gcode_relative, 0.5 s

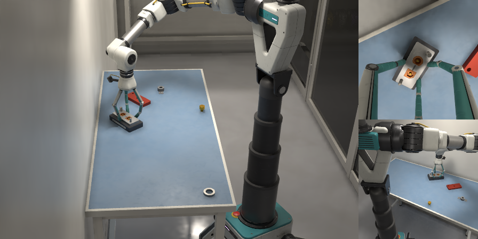R 486 -401 885, 0 0 -100, -97 -23 0, 62, tips 0 -46 199, 28 18 199, -28 18 199. Base. Camera 1281 1504 2113, -42 -75 -52, -88 48 1

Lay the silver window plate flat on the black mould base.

G91 G1 X0.0 Y0.0 Z0.0 A0.0 B0.0 C0.0 S90.4
M100 (thumb) 0.0 -23.0 1.9
M100 (index) 19.3 16.8 1.1
M100 (middle) -17.6 14.9 1.6
